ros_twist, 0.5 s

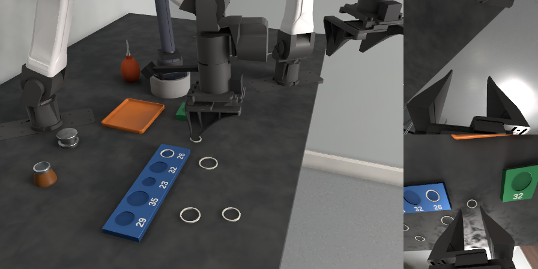R 237 -20 31, 4 6 -100, -84 54 0, 39. L 259 294 162, -3 -1 -100, 8 100 -1, 75. Camera 832 -240 436, -78 30 -55, 36 93 0

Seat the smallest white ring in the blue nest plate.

right_twist: {linear: {x: -0.003, y: 0.006, z: -0.009}, angular: {x: 0.00, y: -0.01, z: 0.02}}
right_gripper: {position: 0.039}
left_twist: {linear: {x: 0.000, y: 0.000, z: 0.000}, angular: {x: 0.00, y: 0.00, z: 0.00}}
left_gripper: {position: 0.075}
